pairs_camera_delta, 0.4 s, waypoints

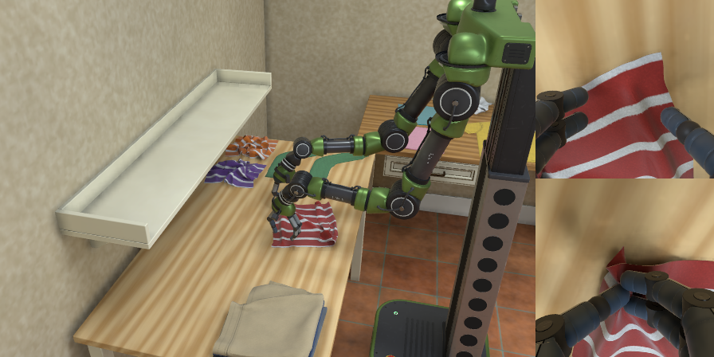R 67 83 2071, 1 85 52, 96 -15 24, 0, tips 0 -5 142, 12 5 143, -12 5 144. L 61 198 1884, 5 87 50, -86 -22 46, 60, tips 0 39 145, 12 -38 147, -12 -38 147. Base. Camera 1182, -2 -86 -51

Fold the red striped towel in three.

R: position x=+0 y=+0 z=+0 thumb thumb_x=+0 thumb_y=+15 thumb_z=-9 index index_x=+0 index_y=-12 index_z=-6 middle middle_x=+0 middle_y=-12 middle_z=-6 | L: position x=+0 y=+4 z=+5 rotation rx=+0.0 ry=+0.1 rz=-0.2 grip=+1 thumb thumb_x=+0 thumb_y=+0 thumb_z=+0 index index_x=+0 index_y=+0 index_z=+0 middle middle_x=+0 middle_y=+1 middle_z=+0 | base forward=+0 left=+0 turn_left=+0.0
